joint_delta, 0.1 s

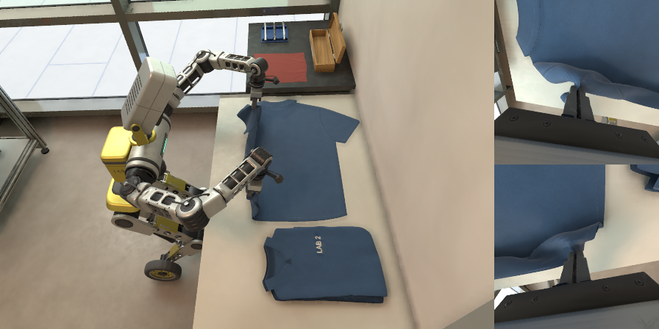R joints 111 33 -101 82 -62 102 49, 452 -166 890, -24 0 -97, 0 -100 0, 3. L joints 116 47 -101 81 -69 107 35, 462 287 925, -14 0 -99, 0 -100 0, 3. Torso joints 227. Base. Camera 530 -880 1959, -7 62 -78, 100 3 -6

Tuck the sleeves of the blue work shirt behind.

R486473495441497511469498 L483461487430494492464497 B500500500
